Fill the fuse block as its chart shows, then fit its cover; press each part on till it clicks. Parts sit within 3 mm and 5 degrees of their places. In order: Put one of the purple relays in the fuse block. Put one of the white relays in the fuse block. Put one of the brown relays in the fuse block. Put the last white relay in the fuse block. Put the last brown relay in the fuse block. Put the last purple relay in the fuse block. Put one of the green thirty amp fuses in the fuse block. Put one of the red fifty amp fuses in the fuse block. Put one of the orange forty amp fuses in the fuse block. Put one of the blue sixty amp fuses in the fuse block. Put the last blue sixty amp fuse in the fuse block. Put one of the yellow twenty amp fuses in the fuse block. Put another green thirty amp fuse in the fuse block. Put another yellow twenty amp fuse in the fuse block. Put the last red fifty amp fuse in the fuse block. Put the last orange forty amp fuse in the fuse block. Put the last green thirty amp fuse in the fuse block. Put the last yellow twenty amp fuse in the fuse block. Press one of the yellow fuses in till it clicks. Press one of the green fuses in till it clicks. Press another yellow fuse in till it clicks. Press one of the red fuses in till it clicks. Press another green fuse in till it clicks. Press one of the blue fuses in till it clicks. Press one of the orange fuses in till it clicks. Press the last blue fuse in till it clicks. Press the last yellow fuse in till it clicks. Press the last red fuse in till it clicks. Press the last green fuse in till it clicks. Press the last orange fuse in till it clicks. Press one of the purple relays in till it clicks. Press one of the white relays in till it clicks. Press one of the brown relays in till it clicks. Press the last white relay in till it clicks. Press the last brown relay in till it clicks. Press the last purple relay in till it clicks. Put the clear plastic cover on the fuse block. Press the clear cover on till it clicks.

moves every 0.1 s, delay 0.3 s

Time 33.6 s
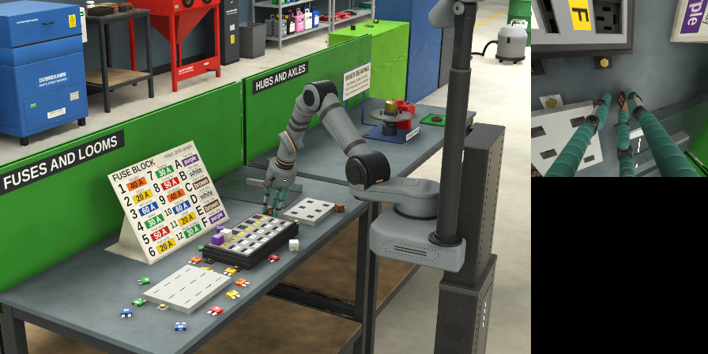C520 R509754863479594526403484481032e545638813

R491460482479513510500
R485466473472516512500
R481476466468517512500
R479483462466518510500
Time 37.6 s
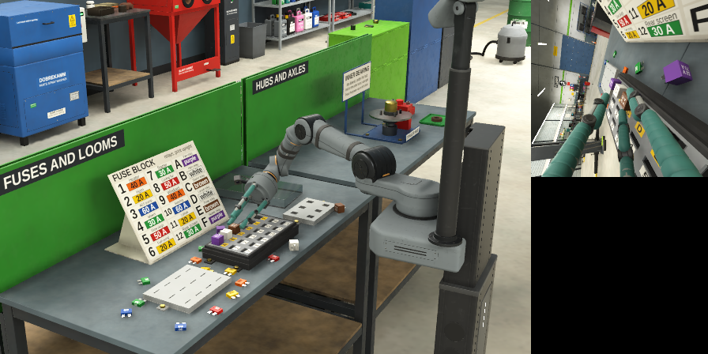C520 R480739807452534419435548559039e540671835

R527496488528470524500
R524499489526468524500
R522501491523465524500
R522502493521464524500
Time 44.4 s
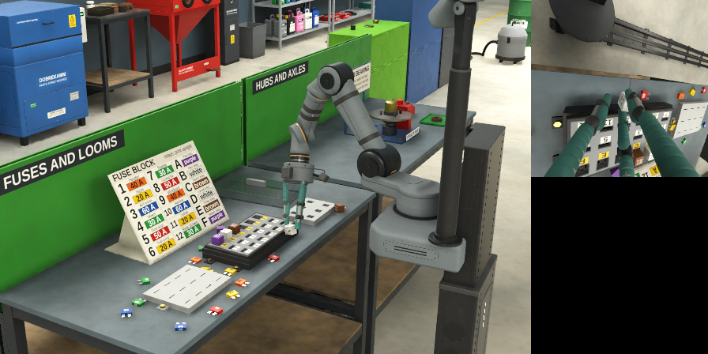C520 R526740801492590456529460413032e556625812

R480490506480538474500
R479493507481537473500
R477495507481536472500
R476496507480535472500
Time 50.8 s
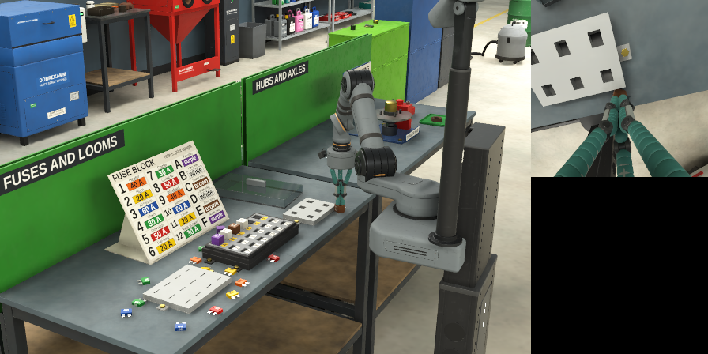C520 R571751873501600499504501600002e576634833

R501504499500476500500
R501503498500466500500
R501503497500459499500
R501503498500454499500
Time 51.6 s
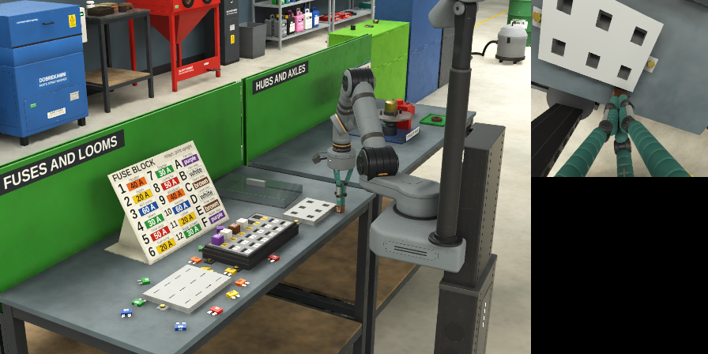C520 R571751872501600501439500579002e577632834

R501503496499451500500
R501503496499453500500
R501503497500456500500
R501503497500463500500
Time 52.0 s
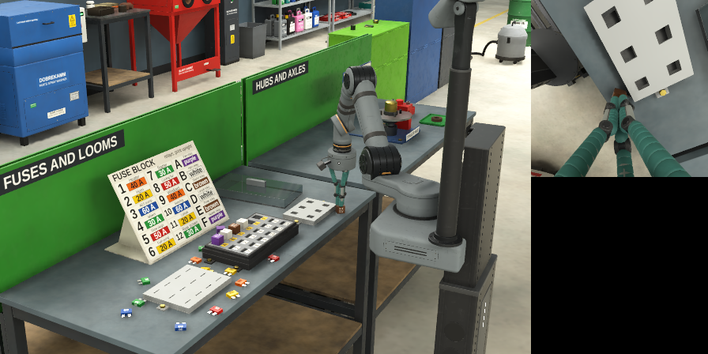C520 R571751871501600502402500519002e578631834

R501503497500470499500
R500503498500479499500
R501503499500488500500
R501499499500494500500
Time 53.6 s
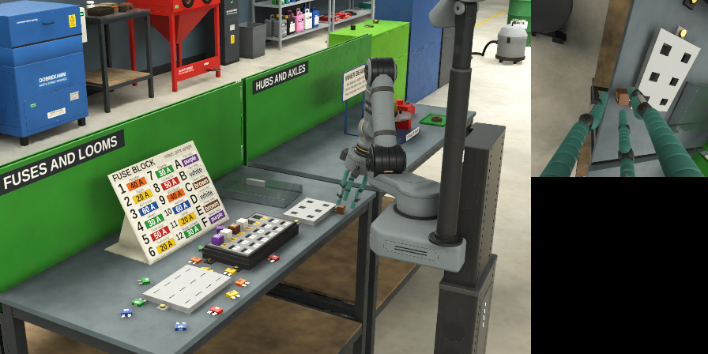C520 R574747865475595516413485453045e593623829

R499500500500499500500
R500501502499495500500
R502503503499492500500
R502506504499490500500
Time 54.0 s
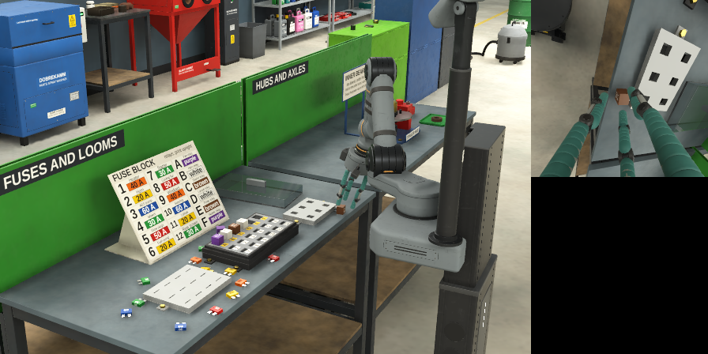C520 R574747865475595517413486453045e593623829

R501509504500491500500
R500512502500494500500
R500513501
R501509500
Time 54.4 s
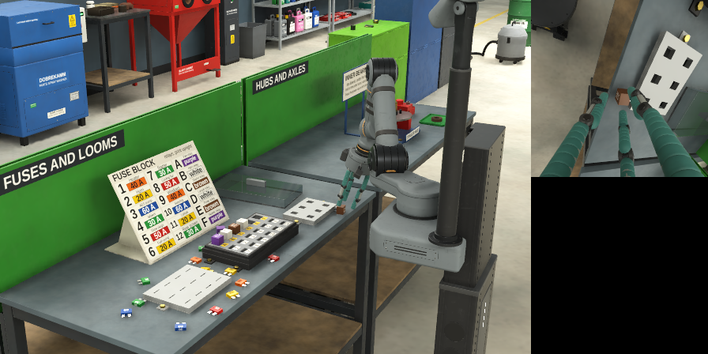C520 R575749866474596513419485444045e595624832

R501506500500500500460
R500503500500500500460
R500502500500500500460
R500501500500500500460
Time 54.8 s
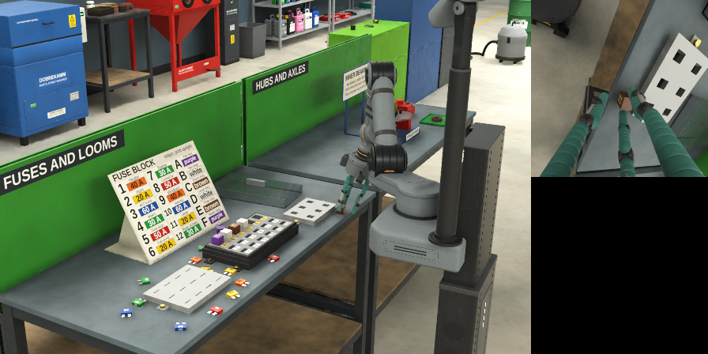C520 R575753867473596511422485440045e595628836

hold
hold
hold
hold
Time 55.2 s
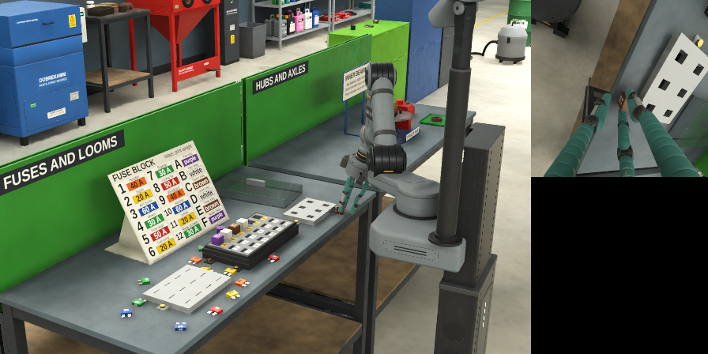C520 R575754867473596511422485439033e595629837

R499486500
R496472500498502501500
R488467495492507504500
R480468490486512506500
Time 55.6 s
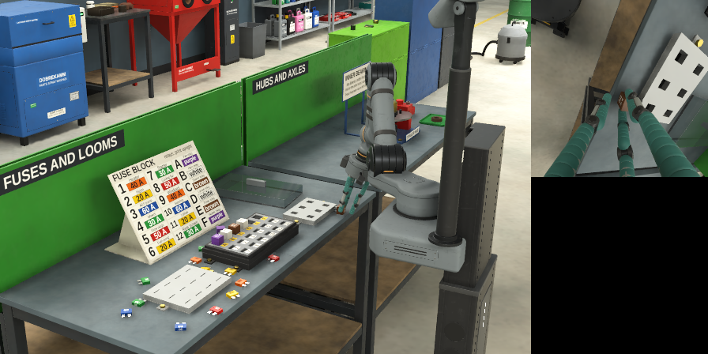C520 R575754867473596511422485439032e595629837

R474469487482515506500
R463474480475520506500
R452481474468525506500
R445488472464527504500
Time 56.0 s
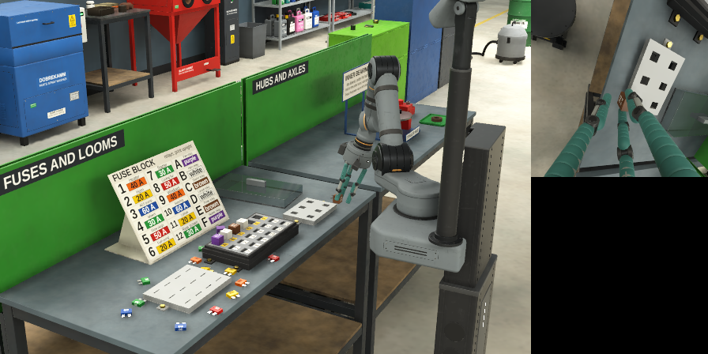C520 R570741865470595504417476449032e596622830

R443493472462527502500
R442495472461526499500
R443496474461524496500
R442497474460522493500
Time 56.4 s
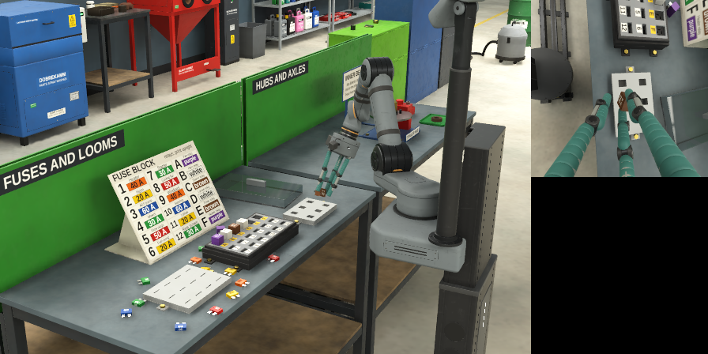C520 R552733855461589476409459495032e590625833

R442498475460520490500
R442499475460517487500
R442500475460514485500
R443503476463511485500
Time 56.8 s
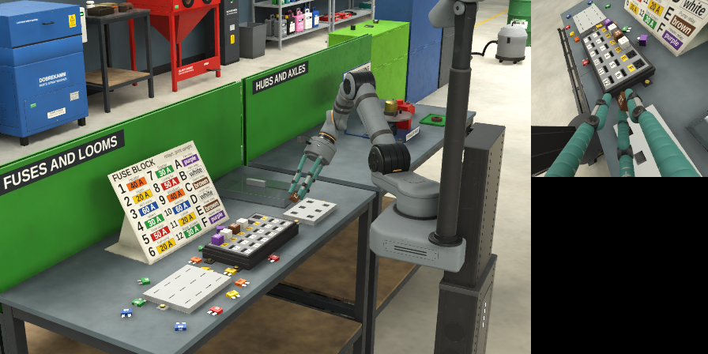C520 R528731843453568444414480547032e577640845

R445505476469508486500
R458510482481505492500
R473514488491503497500
R488510496
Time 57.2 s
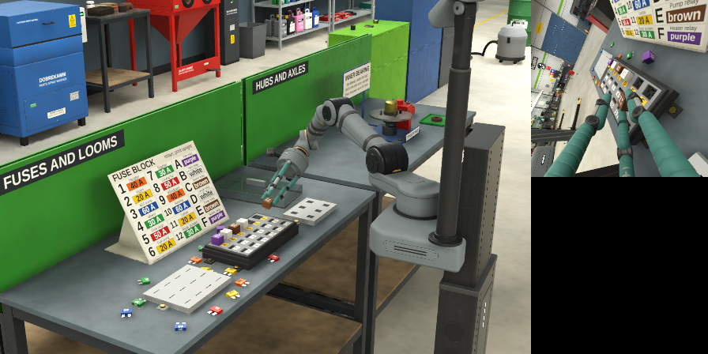C520 R504731833453540422427532560032e561665850

hold
hold
hold
R500505500
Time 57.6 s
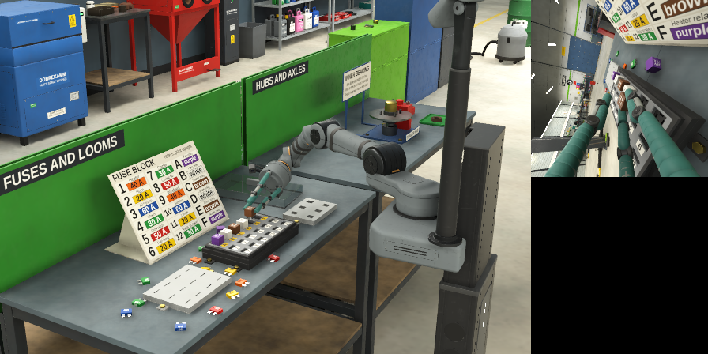C520 R492735827452529417433549556032e553680848

R501511500500501501500
R501512500
R500511501
R500509501501500500500
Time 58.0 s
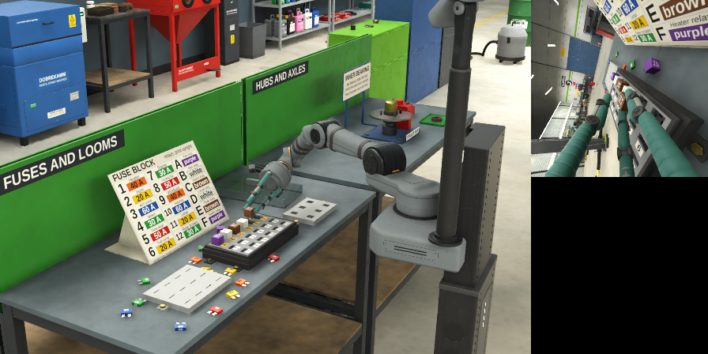C520 R492736827452529417433548556032e553680848

R500508500
R500505500
hold
hold
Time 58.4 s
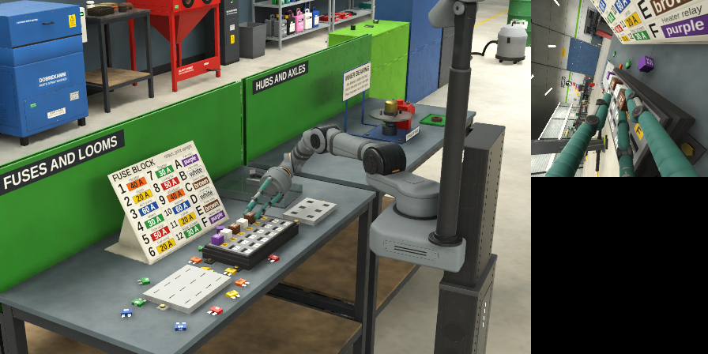C520 R492741827451529418433548557032e554684848

R500502500500500500510
R500502500500500500507
hold
hold
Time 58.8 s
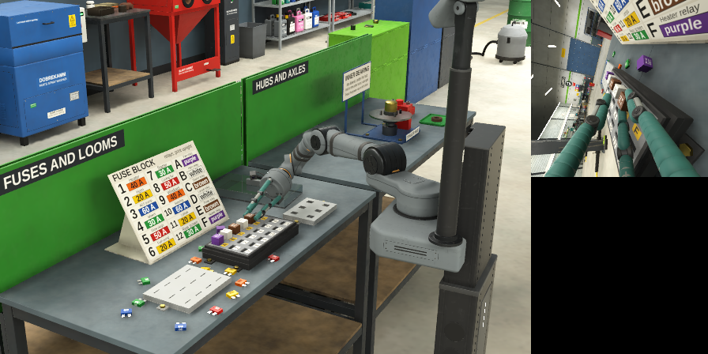C520 R492742827450529418433547557032e554685848

R500496499
R500490500
R500485500
R500482500
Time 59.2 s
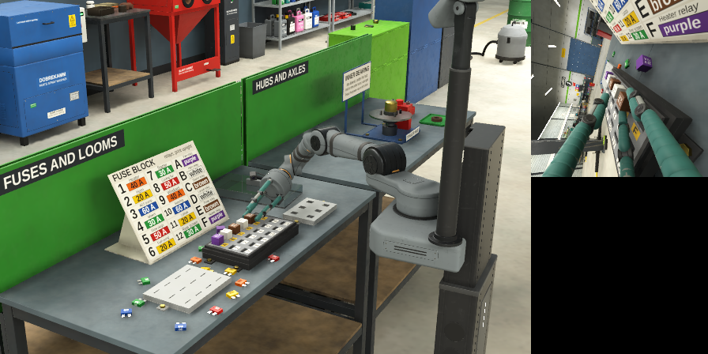C520 R492742827451529418433547557039e554686848

R498483498508495506500
R496485495522488518500
R493489492531481526460
R491492493532478527500
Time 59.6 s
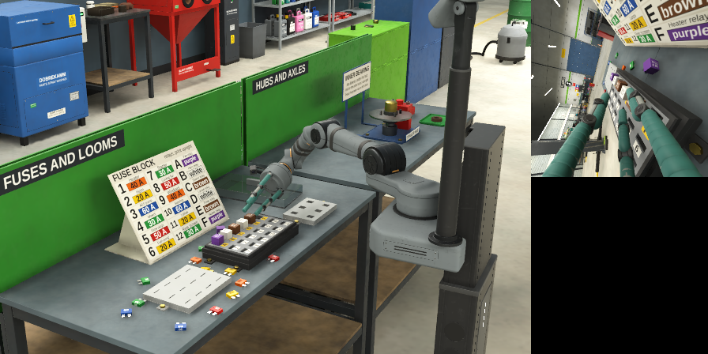C520 R492736827451529418432546557039e554680848

R490496493531475526500
R489498495530473526500
R489499495528472525500
R489500496526471524500
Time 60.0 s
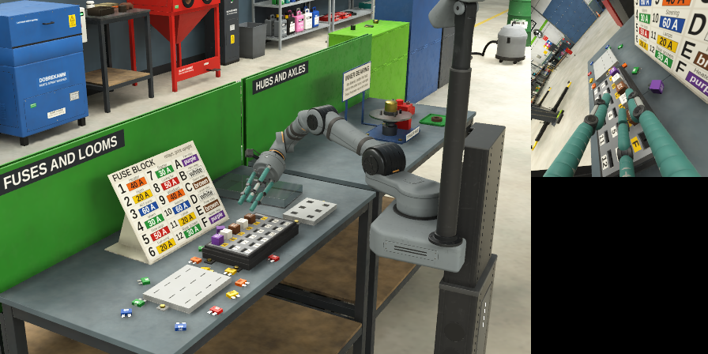C520 R489731825459548422410493543031e550666843

R488501497526468524500
R487502498525467523500
R486503498524466521500
R486503498523465520500
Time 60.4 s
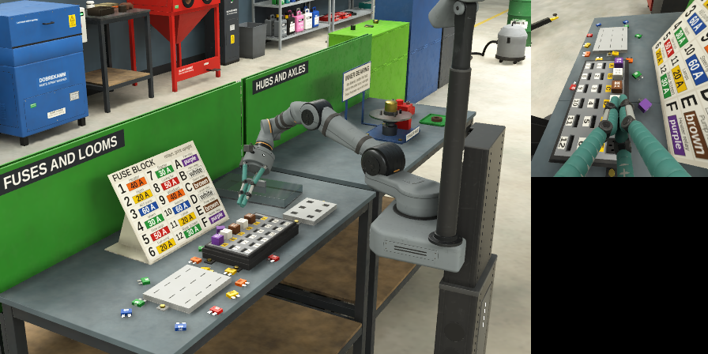C520 R484731823470565431413451491002e544660836

R486503498522463519500
R486504499522462517500
R485506500521461515500
R484506500521460514500
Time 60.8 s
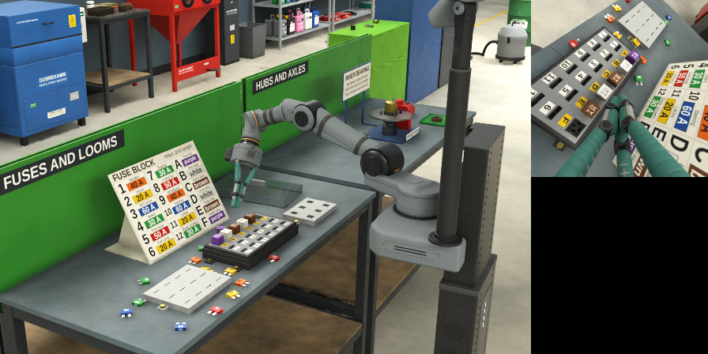C520 R478732822480580444453442434002e538659829

R484507499520459513500
R485508499519458511500
R486510499518458508500
R487511499518458506500
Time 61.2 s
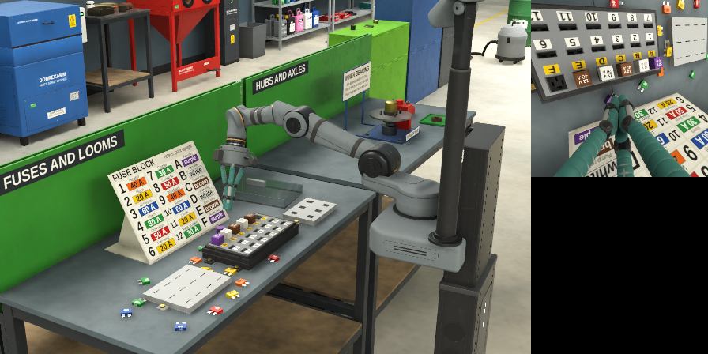C520 R471734822489592462514463408002e531661821

R488513499518457504500
R490513498516459501500
R492514498513465500500
R494517498509475499500
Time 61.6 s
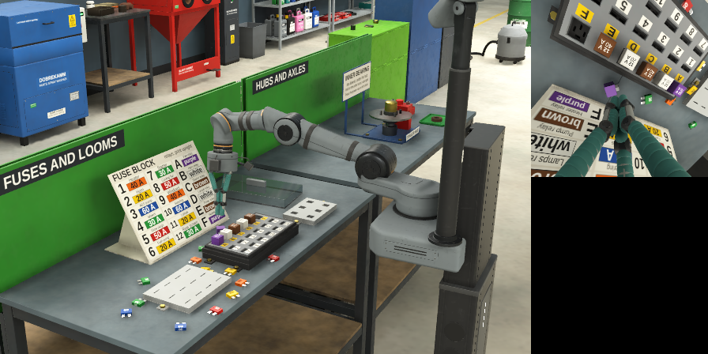C520 R466739822496598483571490430002e523664811

R497513500506485499500
hold
R500501499
hold
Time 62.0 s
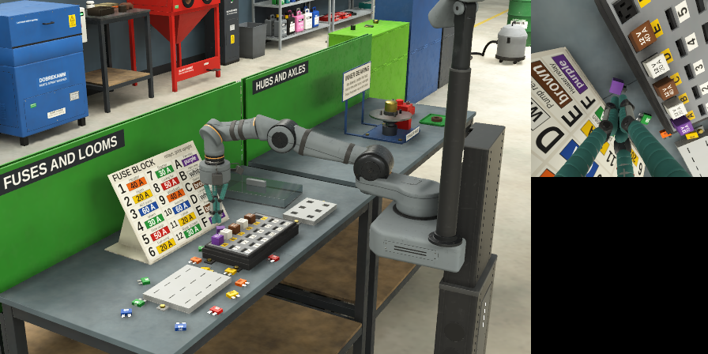C520 R463746821501600499595499469002e517667802

hold
R506504505499501500500
R511508508499502500500e511497511
R510511507e511500510
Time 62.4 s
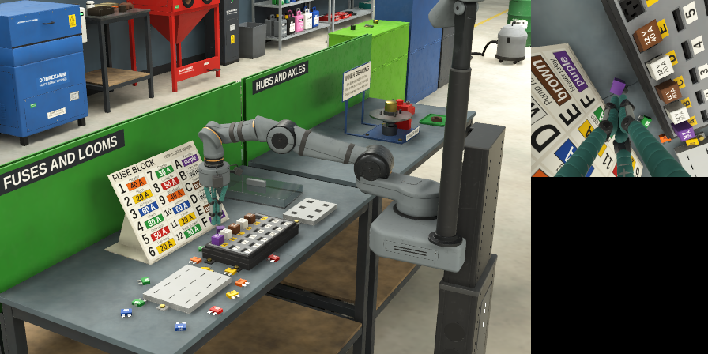C520 R462746821501600501596499471002e517668801

R506511504500501501500e507504507
R502509501e503502503
R500506500500501500500e500501500
R500504500500508500500e499504501
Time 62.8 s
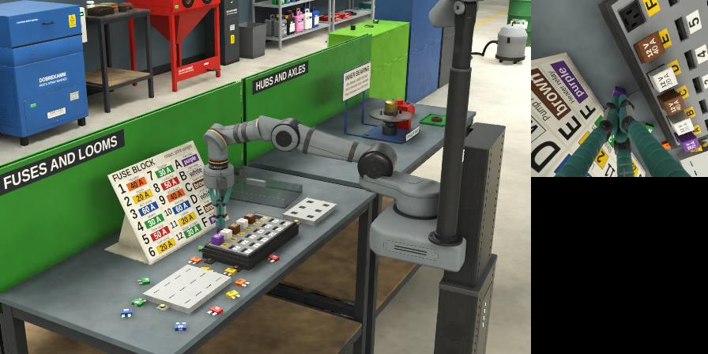C520 R466750824501600500595499469002e520667805

R500504500500517499500e499505500
R499504500499529499500
R499504499499539500500
R499504500500543500500
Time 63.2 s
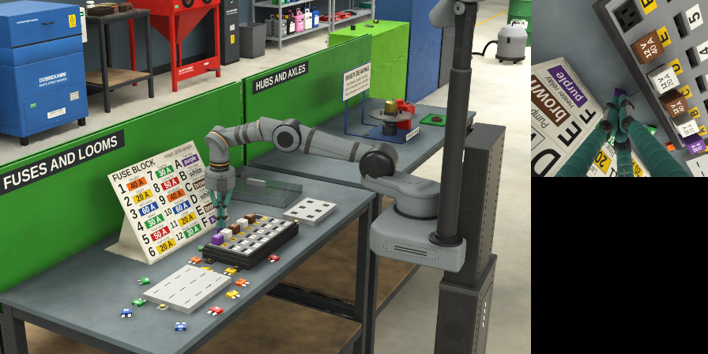C520 R466751824500600500592500461002e521668805

R499504500500543500500
R499504500499535500500
R499503500499524500500
R500500500499512499500
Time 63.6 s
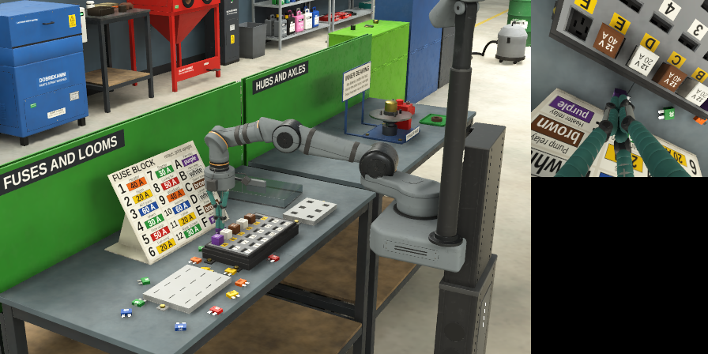C520 R466751824500600500558500418002e521668805

R501496501498504500539
R504492503493499506500
R509491506486497512500e534489532
R513493509482496515500e540495539
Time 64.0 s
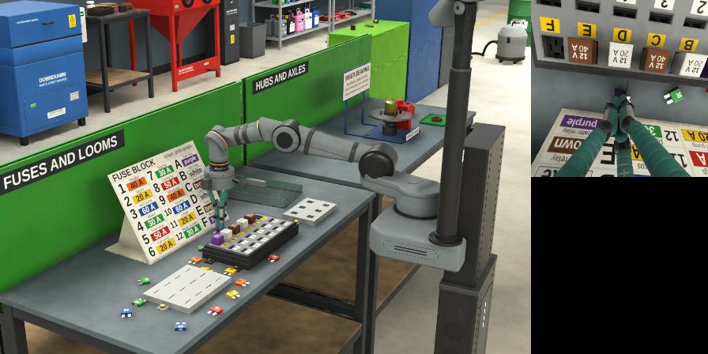C520 R466751824501600499531499405002e521669806

R510496509482496514500
R505498504489497509500
hold
hold
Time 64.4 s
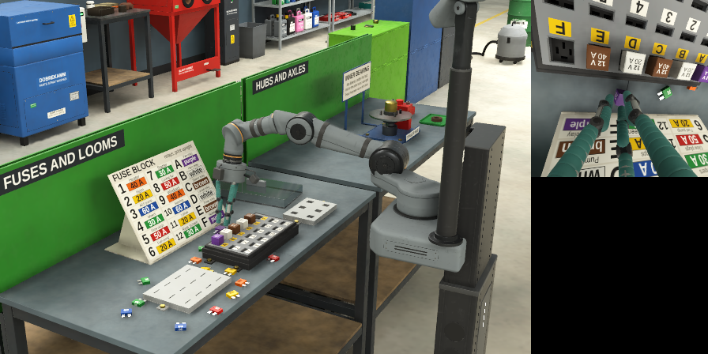C520 R470748826485597479537486408027e532665816

hold
hold
hold
hold
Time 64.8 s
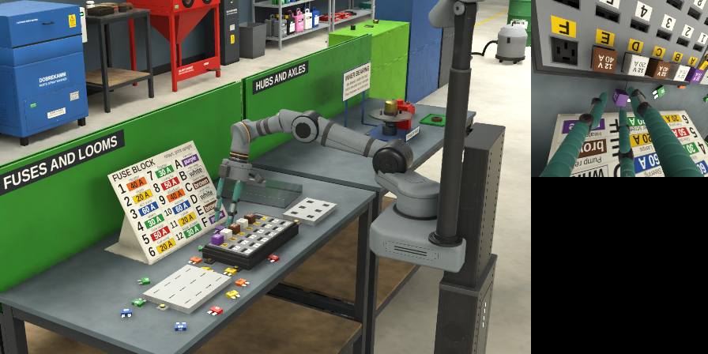C520 R470747826480594473540482410045e537666822

R500501500
hold
hold
hold
R499503502
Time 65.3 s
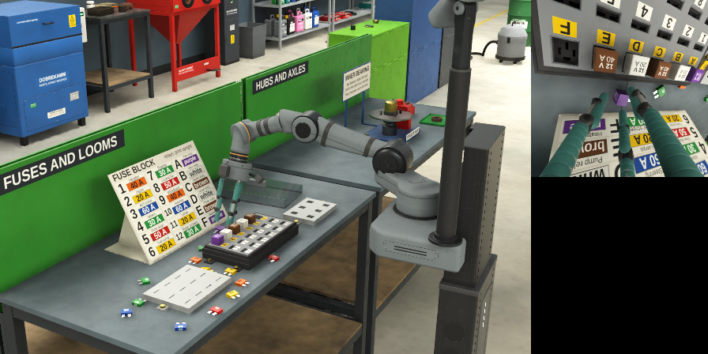C520 R470748827480594473539482410045e537666822

R498508503
R497512503500501501500
R497512502
R500510501
R500507500501500500460
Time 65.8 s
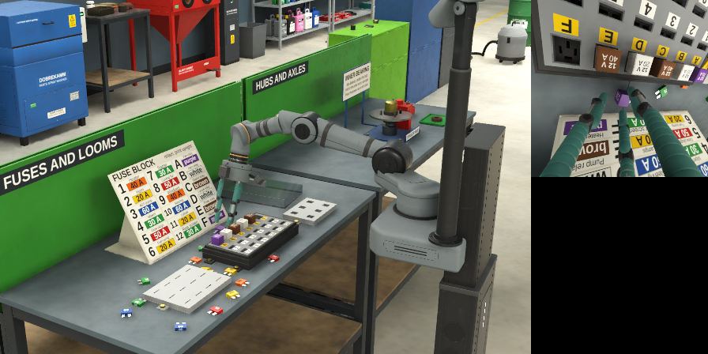C520 R470749828480594472539482410045e536667822

R500504500501500500460
R500502500500500500460
R500501500500500500460
hold
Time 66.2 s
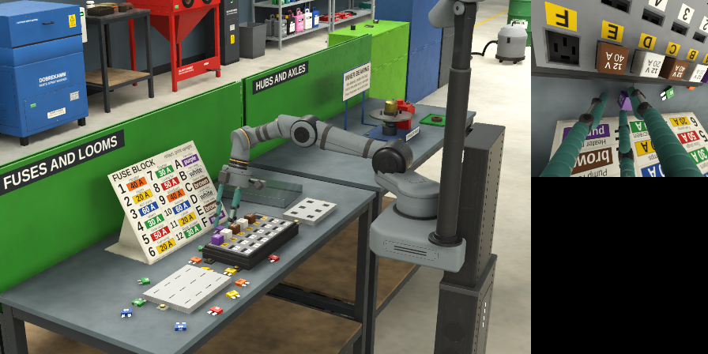C520 R469754828479594473539483409045e536670823

hold
hold
hold
R500487500498503499500
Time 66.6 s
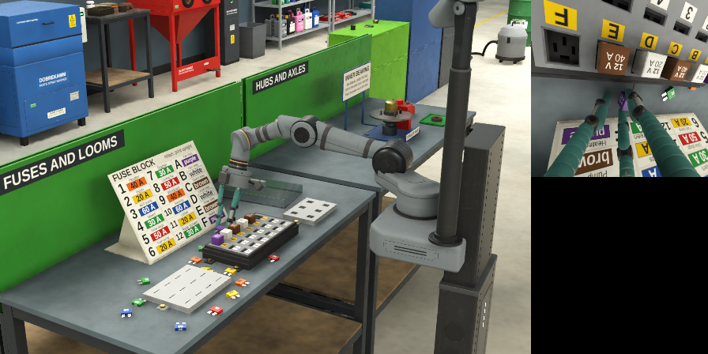C520 R469754828479594473539483409033e536670822

R501474499495509498500
R504469499488522496500
R507472498481534493500
R509475500476540490500
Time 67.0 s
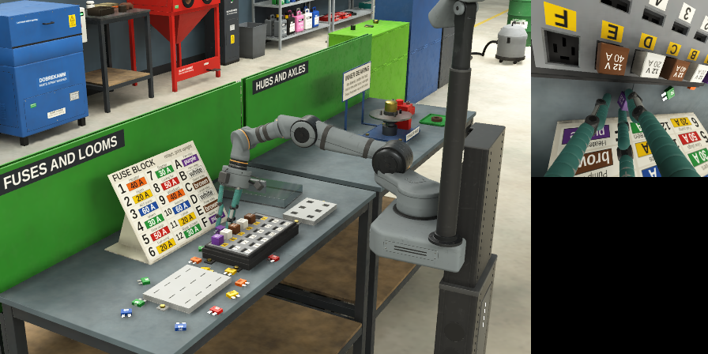C520 R469752828479594473537482409032e536669823

R510476500474541487500e516493516
R511478500473540486500e517495517
R514479500472539484500e519494516
R517482503471538482500
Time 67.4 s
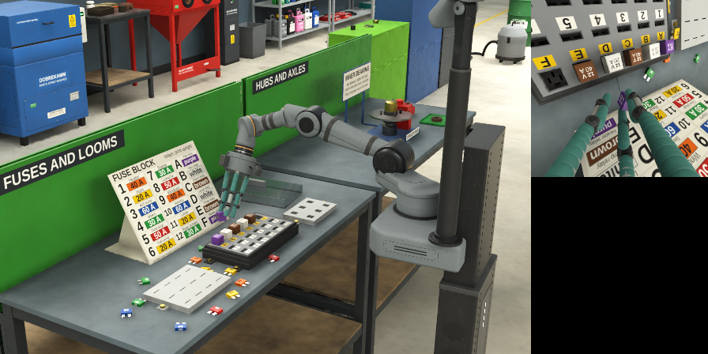C520 R472740827473588461492458410032e541662827

R518485505470536480500
R519489506469533478500
R520492507469532477500
R520496509468530475500
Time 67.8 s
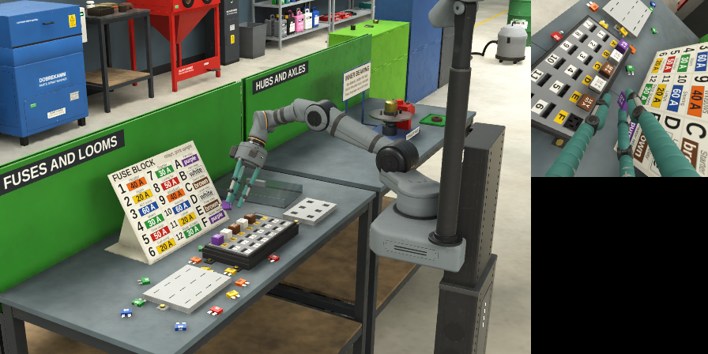C520 R478731828465576446436438455032e549659834

R520497510468527474500
R518500511467525472500
R518502511467524471500
R518506511467521471500
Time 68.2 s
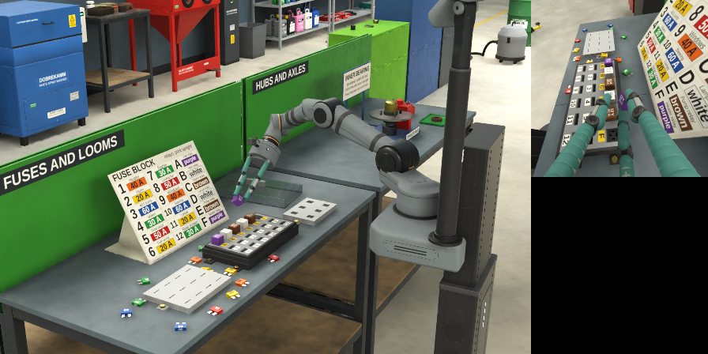C520 R486727831458561432410460519032e555661842

R517510511469518473500
R512517508478512480500
R507521504487506488500
R503514501494502495500
